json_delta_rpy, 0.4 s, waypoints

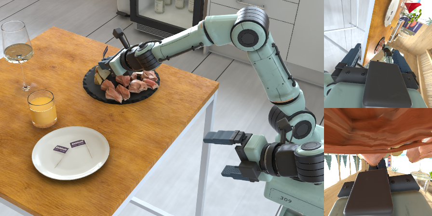R 36 -770 47, -16 -85 -50, 98 -9 -16, 7. L 307 -249 137, -10 -89 -45, 12 -46 88, 94. Camera 1014 -2 864, -68 -38 -63, -51 86 2

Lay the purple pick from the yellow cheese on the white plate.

{"right": {"position": {"x": -1.0, "y": -0.6, "z": -2.3}, "rotation": {"roll": 0.4, "pitch": 0.1, "yaw": -0.4}, "grip": 0.00}, "left": {"position": {"x": -0.3, "y": -1.0, "z": -0.2}, "rotation": {"roll": -0.7, "pitch": 0.2, "yaw": -0.2}}}
